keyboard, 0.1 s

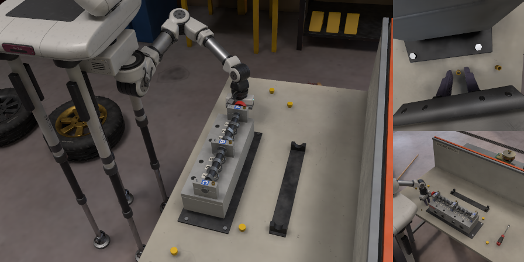R 60 1160 1293, -5 98 -20, -97 0 25, 28. Base. Camera 1997, -7 68 73, 99 11 0

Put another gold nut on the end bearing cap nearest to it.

-
